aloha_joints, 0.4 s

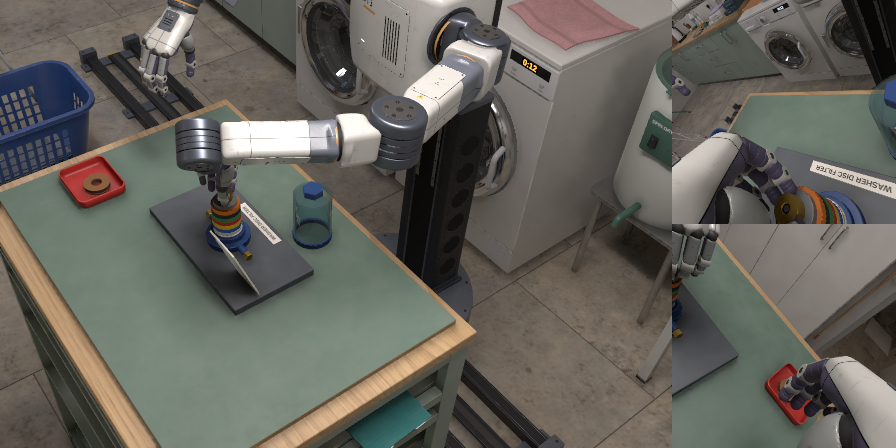R joints 101 46 -82 111 -104 76 -132, 549 -124 1114, 0 0 -100, 94 34 0, 66, tips 15 6 124, 21 87 125, 4 88 126, -12 88 122, -28 90 109. L joints 95 25 -89 50 129 -102 -98, 607 158 1055, 0 -1 -100, 63 78 -1, 20, tips 16 -30 124, 22 -65 125, 4 -65 125, -13 -60 121, -28 -62 109. Torso joints 688. Base. Camera 1100 1122 2024, -44 -57 -70, -81 59 3
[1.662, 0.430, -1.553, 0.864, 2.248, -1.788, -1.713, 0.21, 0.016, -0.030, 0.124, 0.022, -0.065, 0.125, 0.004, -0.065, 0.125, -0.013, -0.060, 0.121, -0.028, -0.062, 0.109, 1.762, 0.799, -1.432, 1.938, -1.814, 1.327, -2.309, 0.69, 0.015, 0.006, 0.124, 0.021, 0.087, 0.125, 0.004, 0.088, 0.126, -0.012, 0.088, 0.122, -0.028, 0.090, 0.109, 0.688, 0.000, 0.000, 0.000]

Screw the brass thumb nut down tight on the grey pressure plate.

[1.678, 0.415, -1.583, 0.845, 2.267, -1.803, -1.731, 0.05, 0.014, -0.044, 0.120, 0.021, -0.057, 0.122, 0.004, -0.060, 0.124, -0.013, -0.060, 0.121, -0.028, -0.062, 0.109, 1.765, 0.799, -1.429, 1.936, -1.809, 1.330, -2.312, 0.69, 0.015, 0.006, 0.124, 0.021, 0.088, 0.125, 0.004, 0.088, 0.125, -0.012, 0.087, 0.122, -0.027, 0.089, 0.109, 0.687, 0.000, 0.000, 0.000]
